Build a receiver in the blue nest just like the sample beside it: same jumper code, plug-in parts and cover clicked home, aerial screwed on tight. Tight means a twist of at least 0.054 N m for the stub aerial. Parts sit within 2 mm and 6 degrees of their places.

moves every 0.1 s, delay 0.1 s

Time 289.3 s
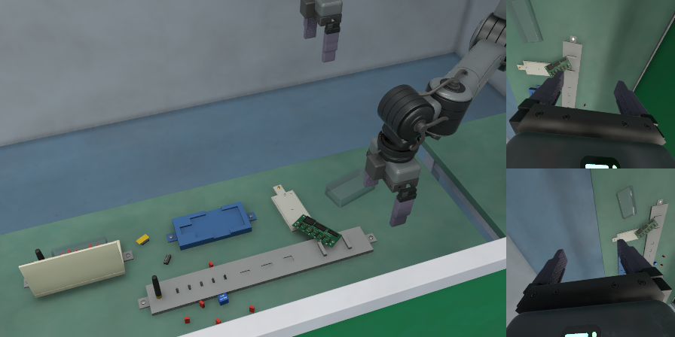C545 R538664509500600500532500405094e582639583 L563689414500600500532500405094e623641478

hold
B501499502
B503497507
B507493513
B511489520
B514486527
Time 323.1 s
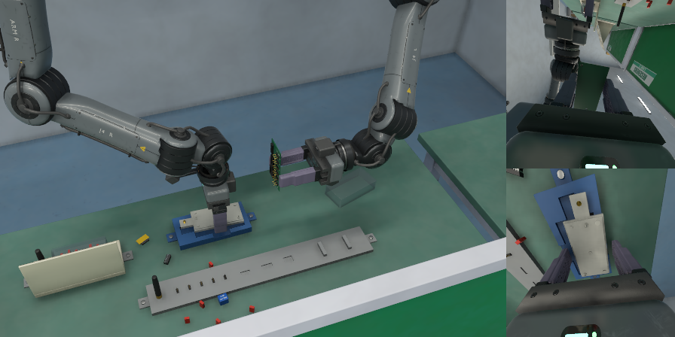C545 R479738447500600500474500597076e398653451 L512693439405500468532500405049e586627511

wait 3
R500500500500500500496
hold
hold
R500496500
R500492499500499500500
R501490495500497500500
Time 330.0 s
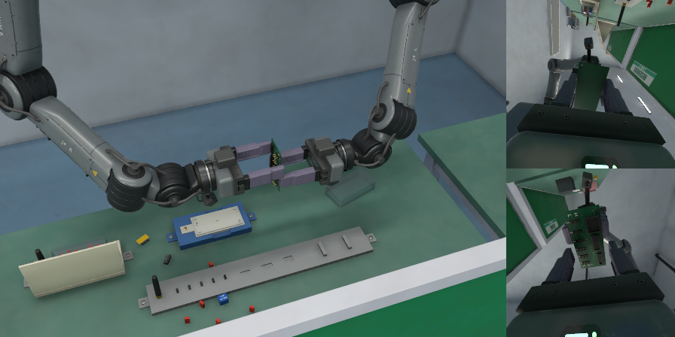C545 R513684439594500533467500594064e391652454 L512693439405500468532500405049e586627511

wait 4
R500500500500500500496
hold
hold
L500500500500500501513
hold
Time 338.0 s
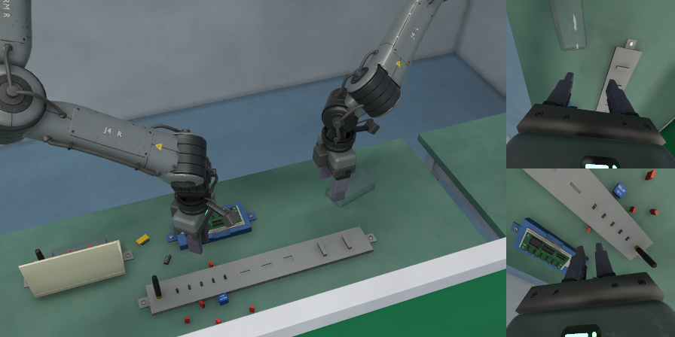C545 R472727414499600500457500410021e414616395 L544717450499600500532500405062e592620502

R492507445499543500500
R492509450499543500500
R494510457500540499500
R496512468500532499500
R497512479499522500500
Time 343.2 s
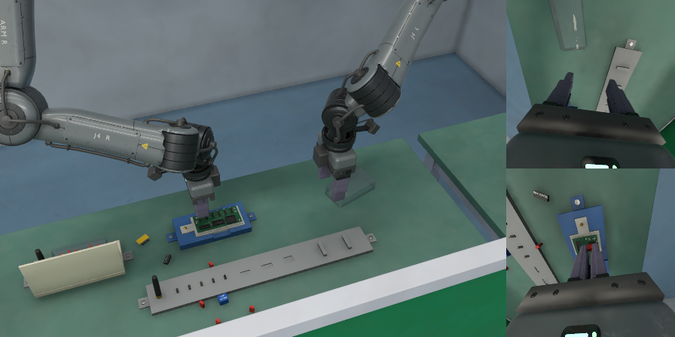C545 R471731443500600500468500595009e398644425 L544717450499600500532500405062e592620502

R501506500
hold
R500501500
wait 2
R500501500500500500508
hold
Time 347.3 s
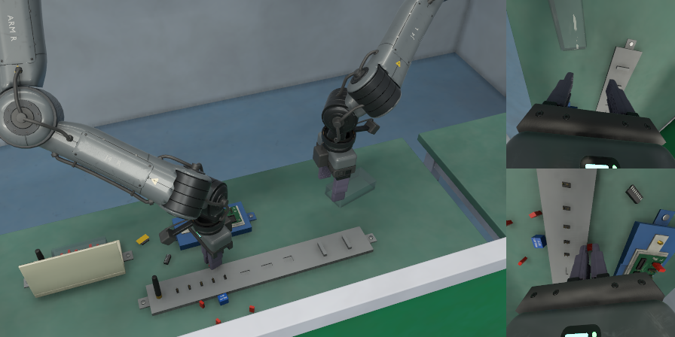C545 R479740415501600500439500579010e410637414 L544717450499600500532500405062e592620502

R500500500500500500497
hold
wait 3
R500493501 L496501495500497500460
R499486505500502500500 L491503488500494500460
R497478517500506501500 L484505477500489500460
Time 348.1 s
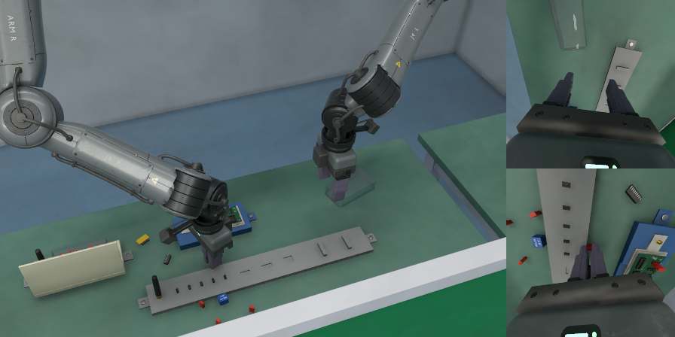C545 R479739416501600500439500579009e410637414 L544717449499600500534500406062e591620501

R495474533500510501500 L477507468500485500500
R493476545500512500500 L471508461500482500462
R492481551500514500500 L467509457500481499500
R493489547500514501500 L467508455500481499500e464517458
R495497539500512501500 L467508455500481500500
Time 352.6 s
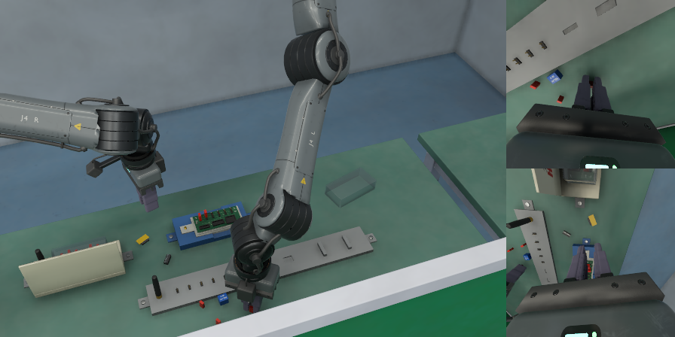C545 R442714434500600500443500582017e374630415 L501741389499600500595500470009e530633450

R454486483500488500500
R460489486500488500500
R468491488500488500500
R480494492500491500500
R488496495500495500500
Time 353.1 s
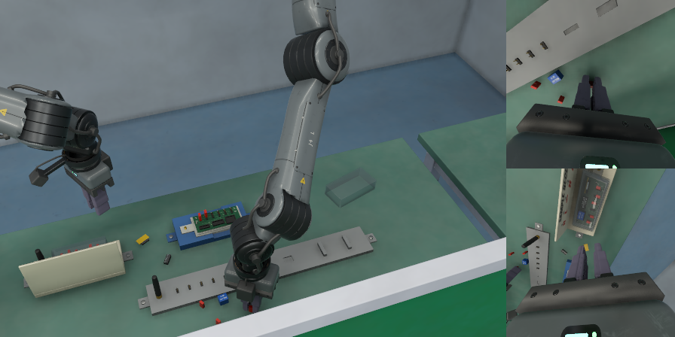C545 R420707426500600500426500567017e351612417 L500741389499600500595501470009e530633450

R495498498
hold
hold
R506503496500500500504 L500494502
R513506491 L498487505500502500500
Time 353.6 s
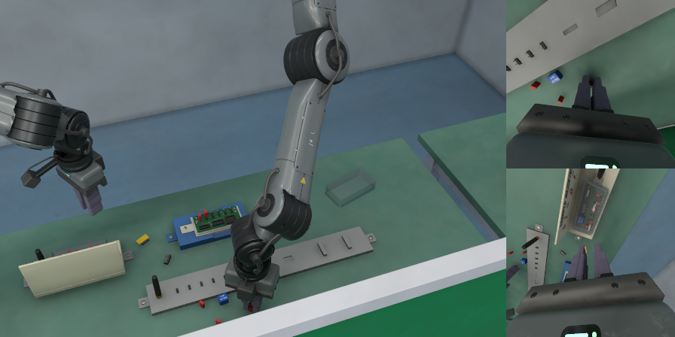C545 R418706425500600500424500565017e348609418 L501740389499600500595501470009e530633450

R526509483 L494483518500509499500
R537511475 L487482534500516500500
R544513471 L483483548501521500500
R549514468 L480484555501524500500e521511524
R550513467 L478486557500526500500
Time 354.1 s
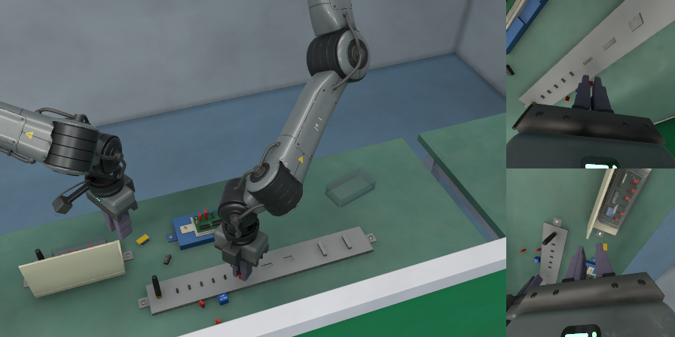C545 R437712413500600500424500565021e363618411 L494731406500600500584500446009e541638459

R549513467 L478489558500526500500
R549514467 L477492559501526500500
R549515467 L478495556501525500500
R549517467 L481499549500524500500
R548518468 L485503540500521500500
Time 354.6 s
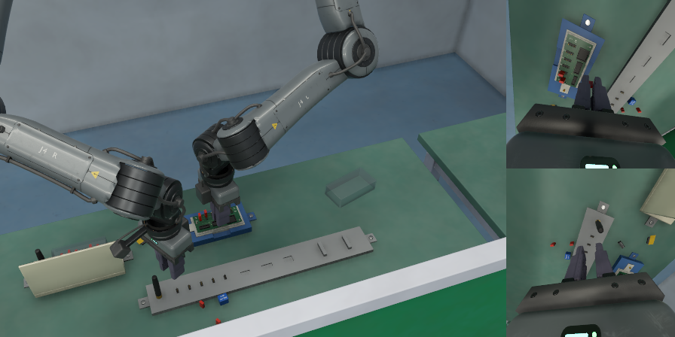C545 R464720395500600501424500565021e392625404 L482726437499600499549500413009e548643471

R542520471 L491508525501513500500
R536522475499500500500 L495511512501506500500
R524522482 L498510504
R513520490 L499507501
R504514495 L499503500
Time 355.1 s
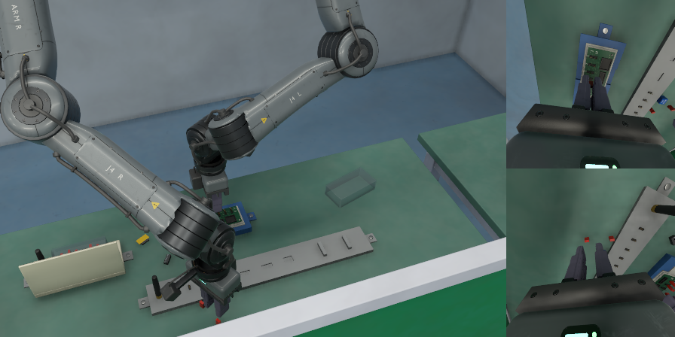C545 R484732382500600500424500565021e421626404 L479730446500600500533500406009e548644474

R500508498
R499504499
hold
hold
L500504499500501499500
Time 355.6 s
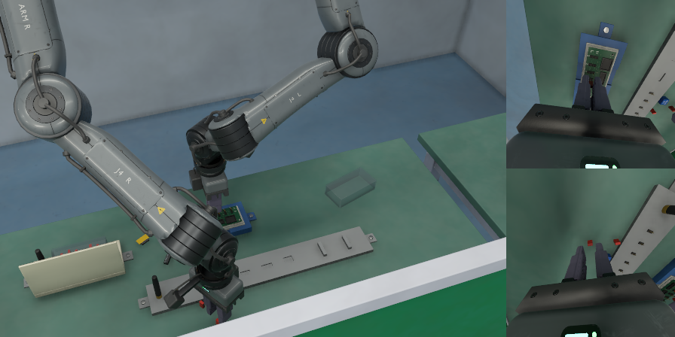C545 R484735381500600500424500565021e426627406 L478731446500600500533500406009e548644474

L500507499
L500507499
L501506500
hold
L500501500
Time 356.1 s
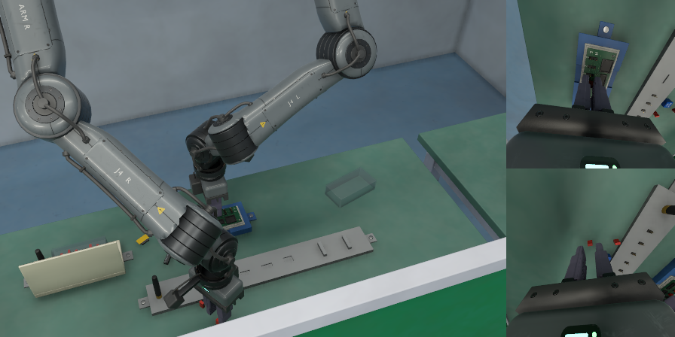C545 R484735381500600500424500565021e426627406 L478734446500600500532500405009e547644474

hold
hold
L500501500500500500508
hold
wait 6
R500505500 L500493500
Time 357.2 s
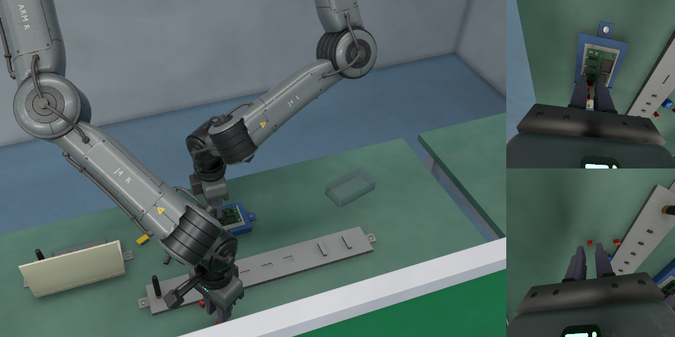C545 R484735381500600500424500565021e425627406 L478734446500600500532500405017e547644474

R501510501 L501487500
R501511501 L507483502e507498501
R501510501 L516481506e514496503
R501508500 L531482510
R501505500500500500488 L545485515
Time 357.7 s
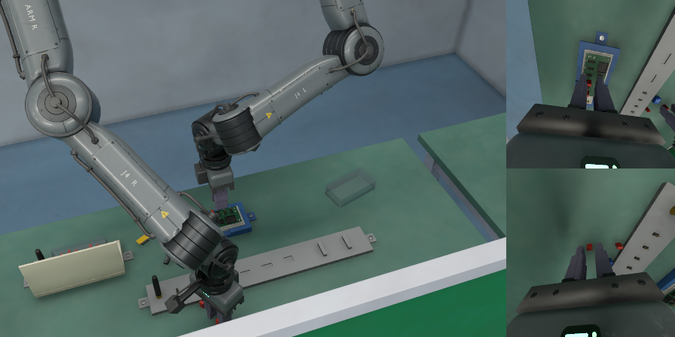C545 R484740381500600500424500565021e429628408 L483726448500600500532500405017e551644475

L552488518
L554490517
L555492518
L555493519
R500500500500500500497 L554494518
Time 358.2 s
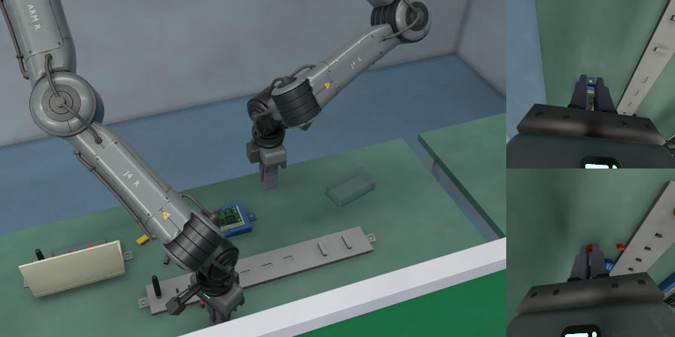C545 R484741381500600500424500565010e430628409 L509720456500600500532500405017e575634488

R500500500 L551495516
L544496514
L535497512
L523498508
L514499504
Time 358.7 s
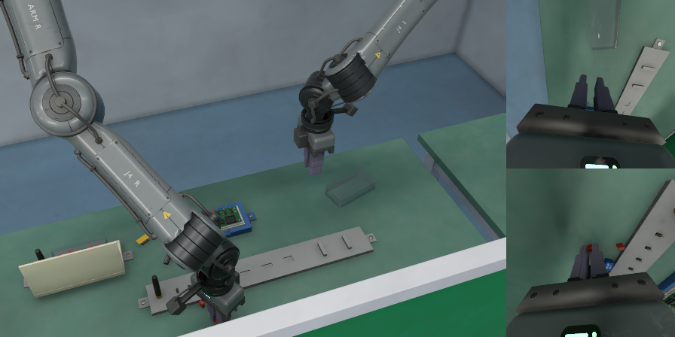C545 R485741381500600500424500565009e430628409 L536717465500600500532500405017e593618504

hold
L501500501
hold
hold
R500495501
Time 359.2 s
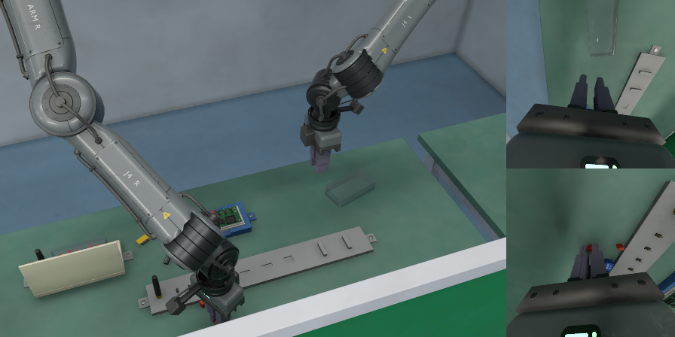C545 R484741381500600500424500565009e430628409 L539717466500600500532500405017e595615507

R500489505500501500500
R500485517500504500500 L500500499
R501483532500507500500
R501484546500510500500
R501485554501512500500
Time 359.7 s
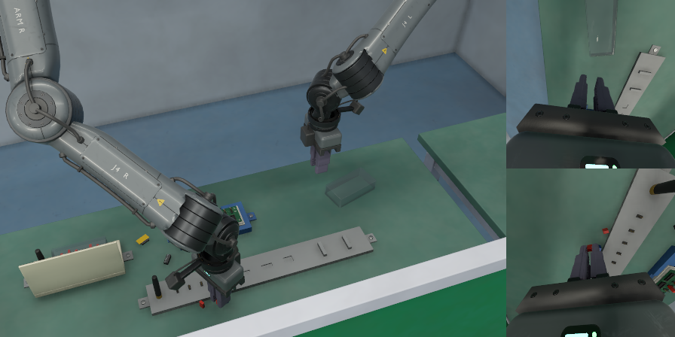C545 R485733391500600499429500570009e421629408 L539717466500600500532500405017e595615507

R500487557501512500500
R501489558500513500500
R501492558500513500500
R502493559500513500500
R501495558501513500500
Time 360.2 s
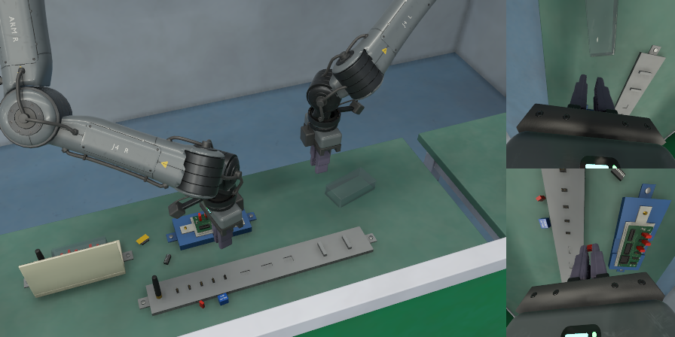C545 R485727423500600499448501585009e412638417 L539717466500600500532500405017e595615507

R501497555501512500500e503514524
R500501546500511501500
R501504536500509501500
R501508522500506500500
R500511510
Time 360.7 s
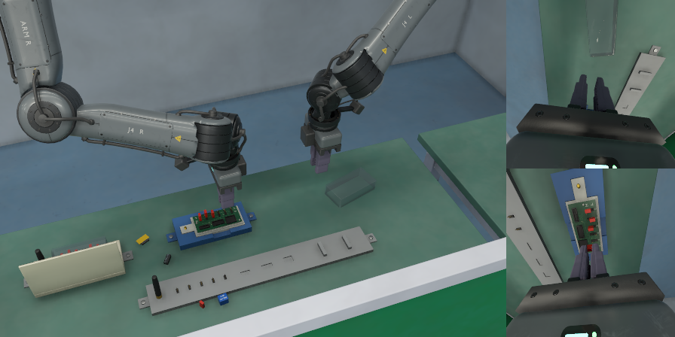C545 R485727447500600500465500594009e413646429 L539717466500600500532500405017e595615507

R499510503
R500506501
hold
R500501499
hold
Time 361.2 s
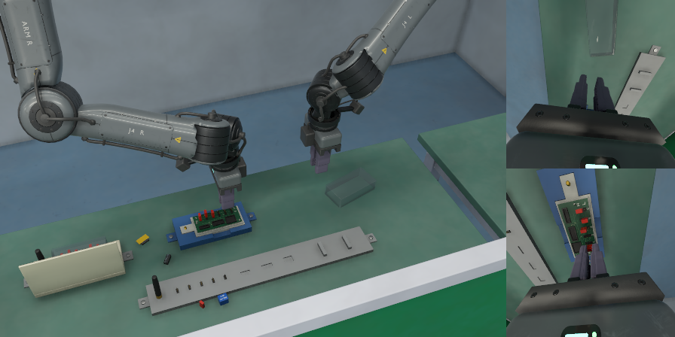C545 R485731450500600500467500595009e412646430 L539717466500600500532500405017e595615507

hold
R500503500501500499500
R500507500501500497500
R499507500501500498500
R499506500
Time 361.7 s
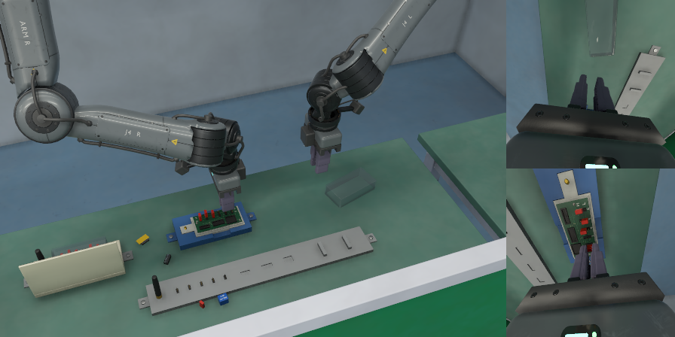C545 R485733450502600501467500595009e411646430 L539717466500600500532500405017e595615507

hold
hold
hold
R500501501500500500508
hold
hold
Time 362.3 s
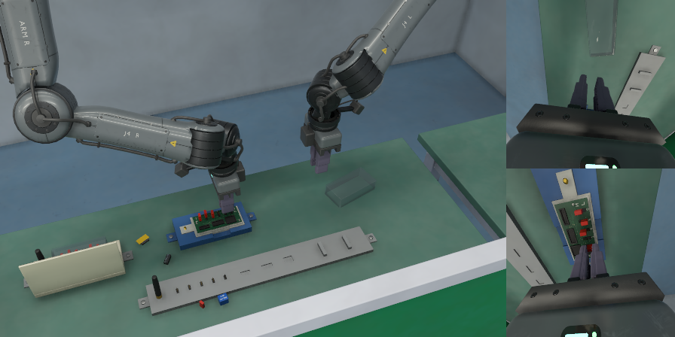C545 R485734450502600501468500595009e411646429 L539717466500600500532500405017e595615507

hold
hold
hold
R500493499
R499486498500500500504
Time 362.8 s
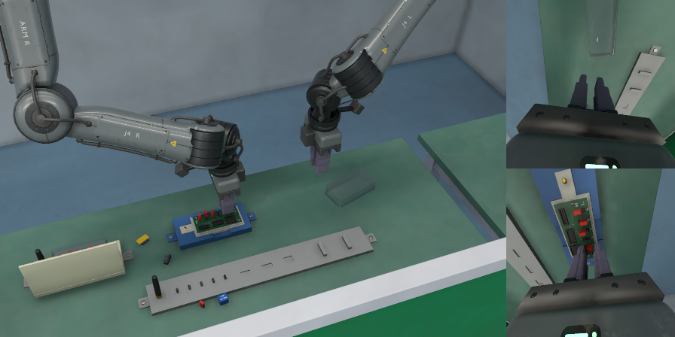C545 R485734450502600501468500595017e411646429 L539717466500600500532500405017e595615507

R498484491500498500500
R496486481500495500500
R494490464500492500500
R492494450500488501500
R490498442499486501500
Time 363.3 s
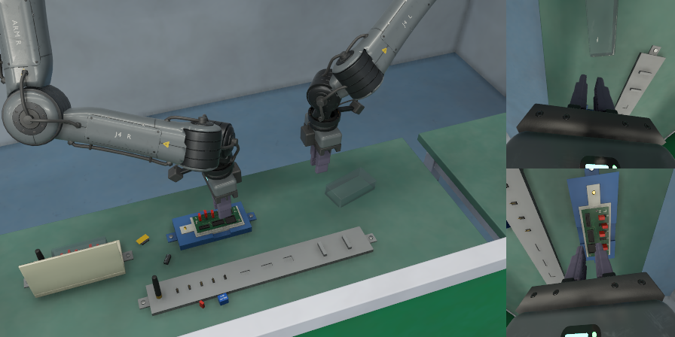C545 R483726438502600501459500591021e408644425 L539717466500600500532500405017e595615507

R490501440499486501500
R490504440500486501500
R490506441500486501500
R491509445499486500500
R492511452499486500500
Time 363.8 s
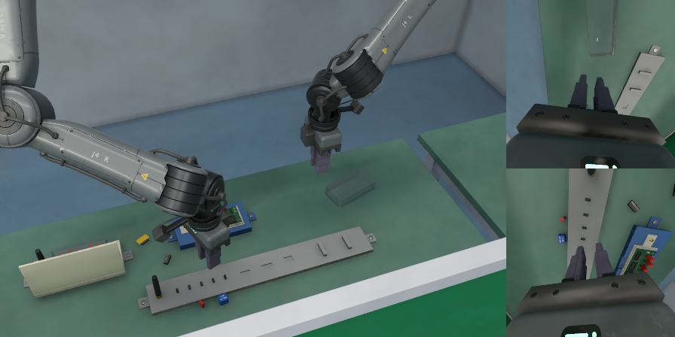C545 R478728408500600501438499578021e407634411 L539717466500600500532500405017e595615507

R494512465499489500500
R497513478499492500500
R498511490
R500506497500499500500
R500503500
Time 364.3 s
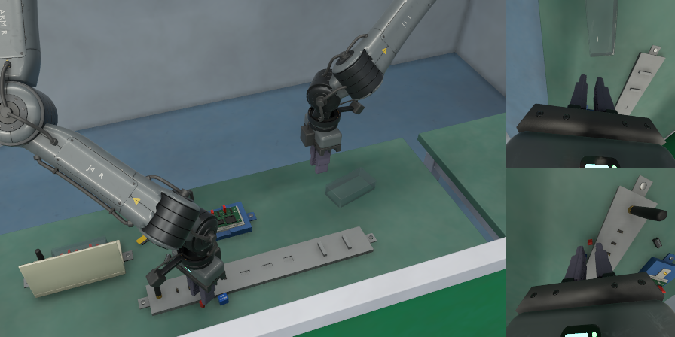C545 R475734391500600500425500566021e411630407 L539717466500600500532500405017e595615507

hold
hold
hold
R500504500
R500508500500499500500
R500510501
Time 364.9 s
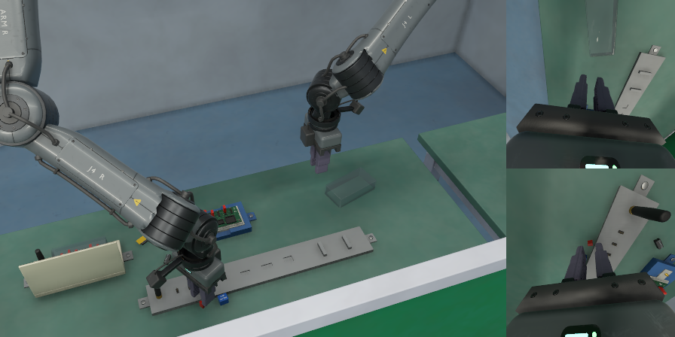C545 R476736391500600500425500566021e411630407 L539717466500600500532500405017e595615507

R500509501
R500507500
R500504500
R500502500
hold
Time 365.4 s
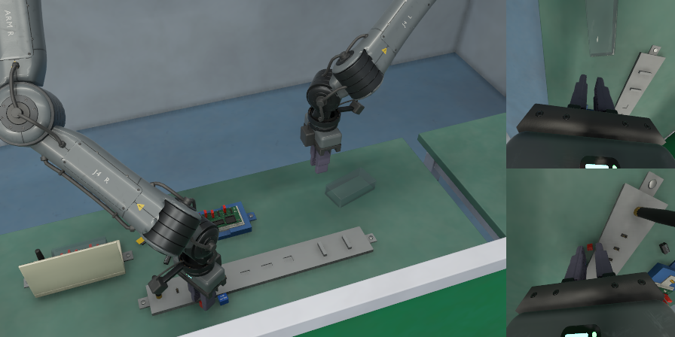C545 R475740391500600500424500565021e413631408 L539717466500600500532500405017e595615507

hold
R500500500500500500488
hold
hold
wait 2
R500500500500500500497
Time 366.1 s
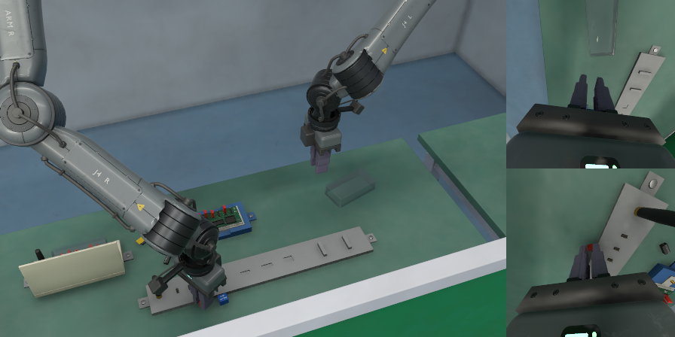C545 R475740392500600500424500565010e414632408 L539717466500600500532500405017e595615507

hold
hold
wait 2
R501494502
R502487506500501500500
R504483518500505500500
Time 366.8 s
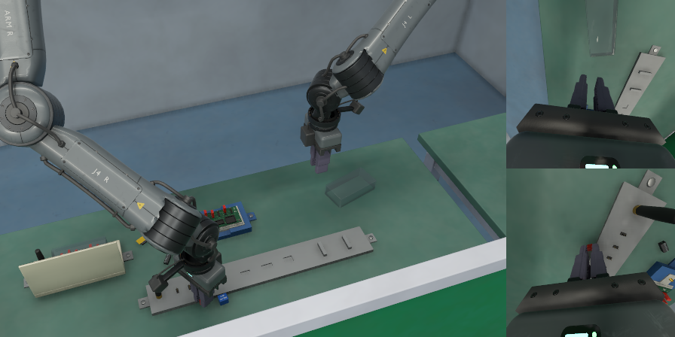C545 R476738392500600500424500565009e413631408 L539717466500600500532500405017e595615507

R507482534500509500500
R511482548500512500500
R513484555500514500500e500513515
R515486558500515500500
R514489559500515500500
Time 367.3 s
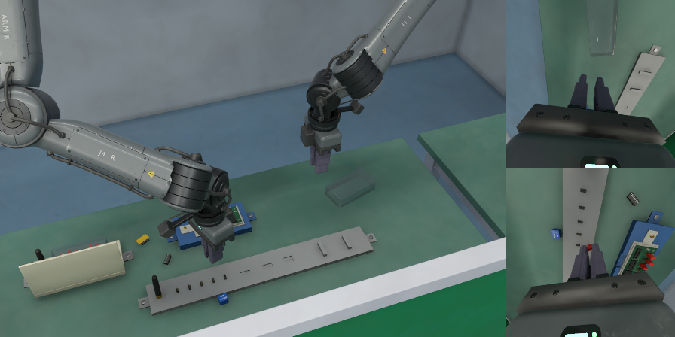C545 R481729415500600500439500579009e409636413 L539717466500600500532500405017e595615507

R514492559501515500500
R514494556501514500500
R513498549500513500500
R509503540500512500500
R505508525500508500500
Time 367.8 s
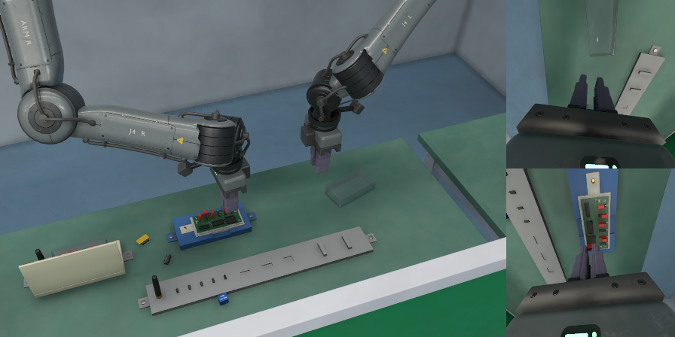C545 R488725445501600500462500593009e414645427 L539717466500600500532500405017e595615507

R502512511500504500500
R501510503
R501506501
hold
hold
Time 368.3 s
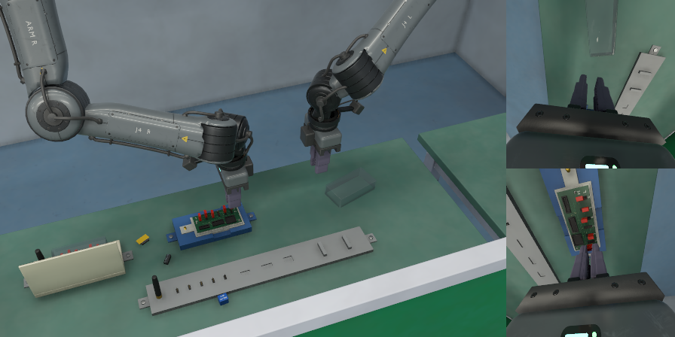C545 R489730450501600500468500595009e415647431 L539717466500600500532500405017e595615507

hold
R499504499
R499508499
R499508499
R501506500501500499500
hold
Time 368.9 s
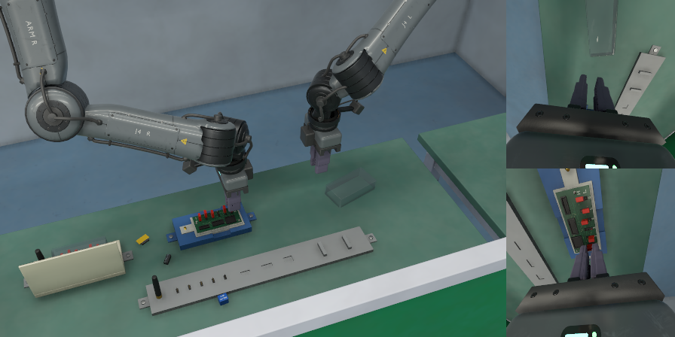C545 R489732449501600500468500595009e415646431 L539717466500600500532500405017e595615507

R499501500500500500500
hold
hold
R499501500500500500508
hold
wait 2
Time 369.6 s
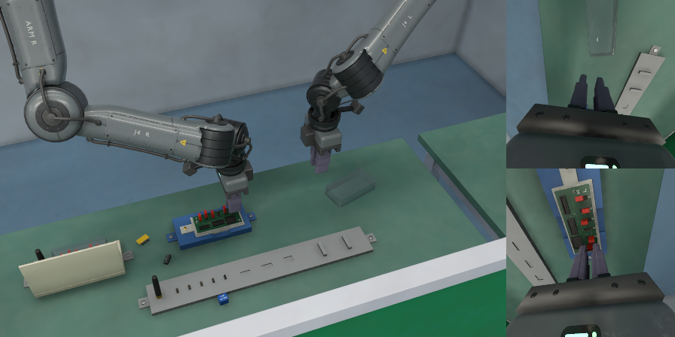C545 R489733450501600501468500595017e415646430 L539717466500600500532500405017e595615507

hold
hold
R500494500
R500488500500500500515
R498487498500496500500
R495490496500491500500
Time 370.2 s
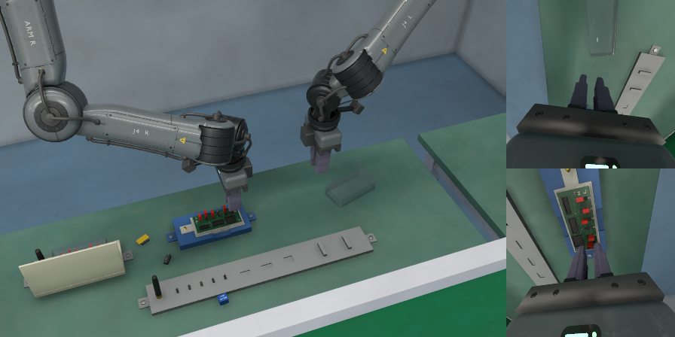C545 R489730450502600501467500594017e414646431 L539717466500600500532500405017e595615507

R491493492500482500500 L500500500
R487495489500472501500
R483496485500464501500
R480498482500460500500
R478500481500458500500
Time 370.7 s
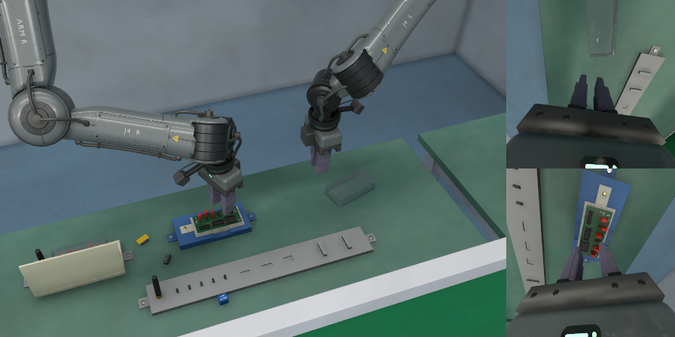C545 R482727444501600501426500567032e412642423 L539717466500600500532500405017e595615507

R477501480500458500500e488479472
R477502480500457500500
R477504479500457500500
R477505480500458500500
R478505480500458500500
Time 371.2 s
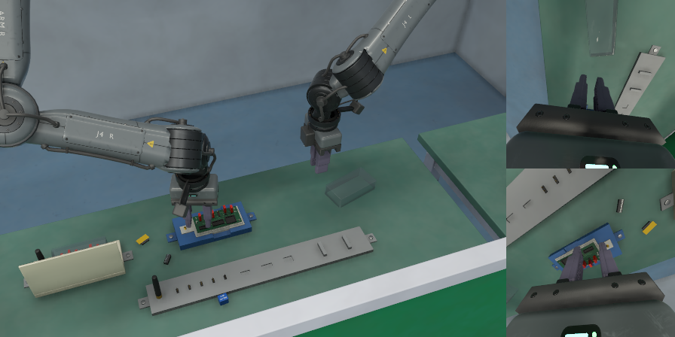C545 R471728433500600501400500500032e405631408 L539717466500600500532500405017e595615507

R479506481500457500500
R480507482500457500500
R482508484500458500500
R485508487500458500500
R488508489500461499500
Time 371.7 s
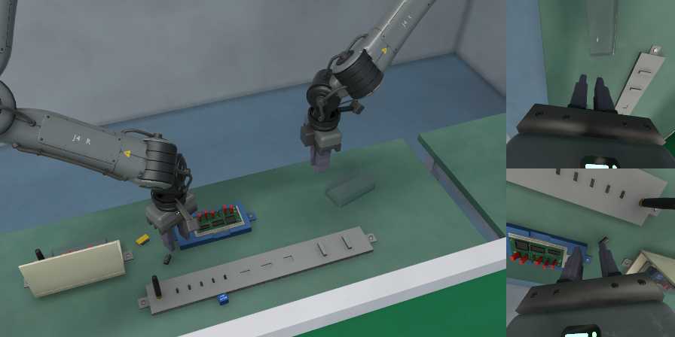C545 R459732422499600500437500422032e400621399 L539717466500600500532500405017e595615507

R490508491500467499500e505488491
R493508494500476500500
R497507497500485500500
R499506500
R499505500500499500500
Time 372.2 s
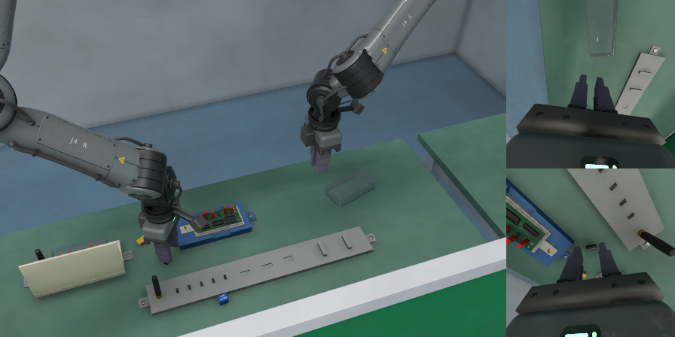C545 R455736419500600500479500402032e402616395 L539717466500600500532500405017e595615507

R500503500
hold
hold
hold
R500500500500500500505
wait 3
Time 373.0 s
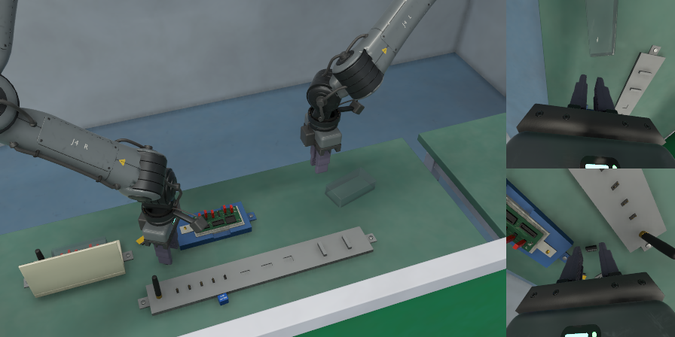C545 R455737419500600500479500402032e403617396 L539717466500600500532500405017e595615507

hold
hold
R501502500
R504506499
R506510499500499500500
R504511499
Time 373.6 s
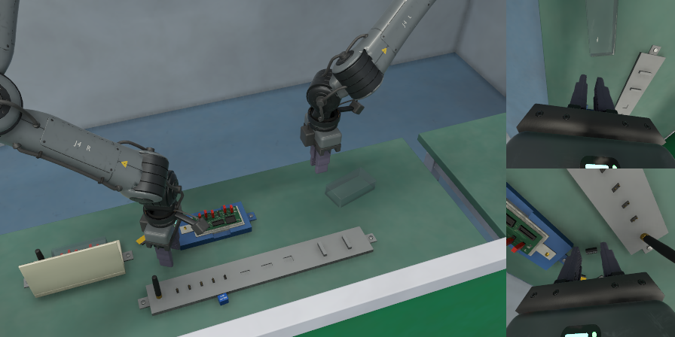C545 R456739419500600500480500402037e404618396 L539717466500600500532500405017e595615507

R501510500
R500507500
R500504500
hold
R500500500
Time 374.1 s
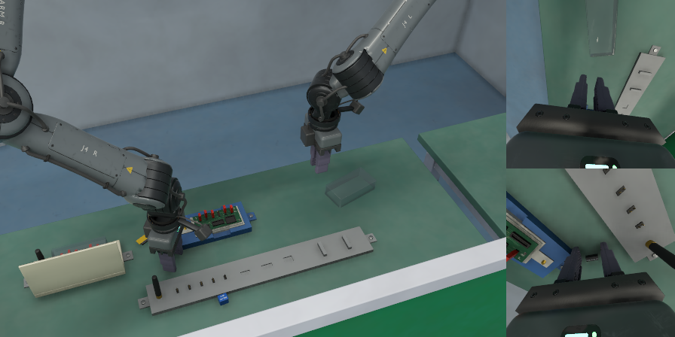C545 R456743419500600500480500402037e406620398 L539717466500600500532500405017e595615507

R500500499499500500483
hold
hold
hold
hold
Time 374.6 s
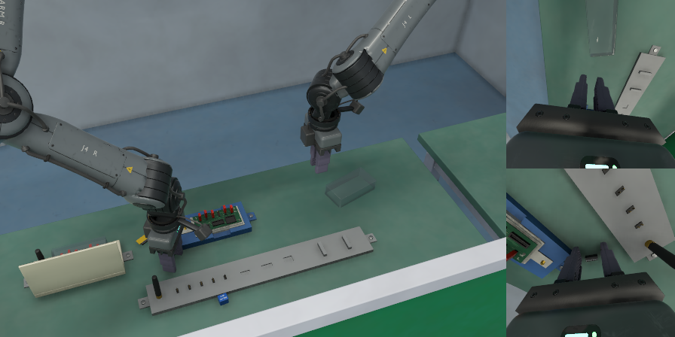C545 R456743418500600499480499402036e406620398 L539717466500600500532500405017e595615507

hold
hold
hold
R500496500501501500500
R501491501501502500500
R502488501500508502500
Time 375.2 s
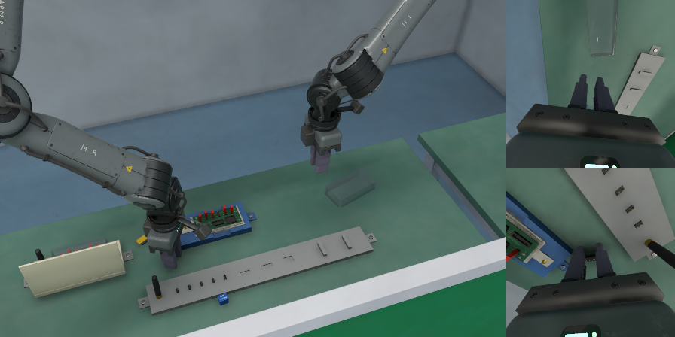C545 R456742419500600500479500402022e406620398 L539717466500600500532500405017e595615507

R502488501501515505500 L499500499499500501515
R504486504503524507500 L494498496499500503500
R507484505505533509500 L486495492498500506500e501498496
R509482507507538510500 L473490482496500511500
R512481508508540509500 L463486475495500514500
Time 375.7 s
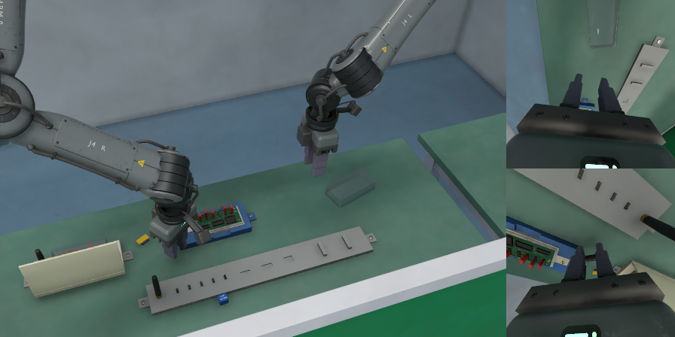C545 R459734420490599508440500420022e407621399 L534715463494600498532500405032e595614506

R514480509510541508500 L454483469495500516500
R515480510511541506500 L448482466494500518500
R517481510512541504500 L448481465494500518500
R518483511512541503500 L449480466494500517500
R518484509513541501500 L449480466494500517500
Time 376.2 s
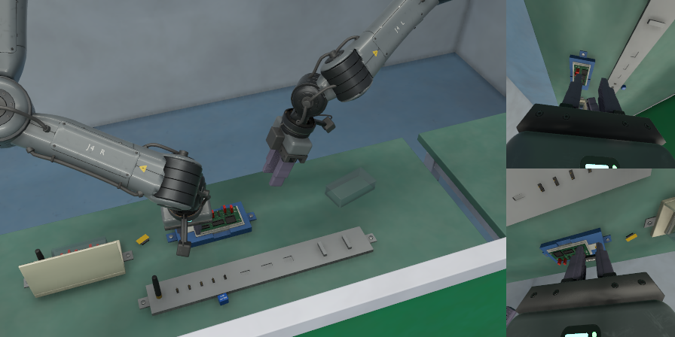C545 R468723426496593536401501486022e407624401 L508706446463592487532500405032e592619500

R518484507513541498500 L452481468494500518500
R516486506512541496500 L457483472494500518500e489511489
R516488505511541495500e456508518 L466485478495500516500
R516489503510541493500 L477489485496500512500
R515490500509540491500 L487494491497500508500
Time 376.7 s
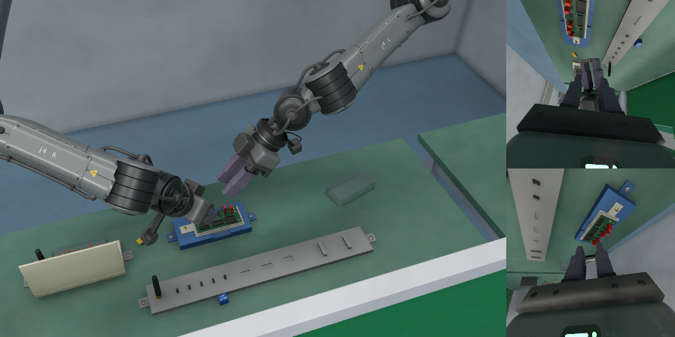C545 R477715429534583545420500560022e389629408 L485696430437574479532500405032e585627493

R511492500507537491500 L494498497
R509494499505531491500 L499500500
R506496498503522493500
R504498499501513496500
R502499499500506498500
